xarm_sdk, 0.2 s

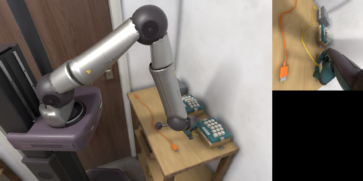R 554 112 847, 41 -10 -91, 20 98 -2, 2, tips 18 35 106, 19 57 108, 7 45 63, -10 43 56, -22 41 51. Base. Camera 370 -412 1508, -10 80 -60, 100 7 -7
arm.set_servo_cartesian([554.1, 112.4, 847.4, -178.8, 24.7, 169.1])
arm.set_gripper_position(14)
arm.move_thumb(18.1, 34.5, 106.4)
arm.move_index(19.0, 56.8, 107.9)
arm.move_middle(6.5, 45.4, 62.9)
arm.move_ring(-10.4, 42.7, 56.4)
arm.move_little(-22.2, 41.4, 50.7)
base.move(0.0, 0.0, 0.0)

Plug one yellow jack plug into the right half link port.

arm.set_servo_cartesian([553.0, 122.0, 846.9, -179.1, 23.7, 180.9])
arm.set_gripper_position(0)
arm.move_thumb(18.9, 43.0, 102.3)
arm.move_index(20.5, 48.8, 102.9)
arm.move_middle(6.6, 45.5, 62.8)
arm.move_ring(-10.6, 42.9, 56.3)
arm.move_little(-21.7, 41.5, 51.1)
base.move(-0.1, 0.0, 0.0)
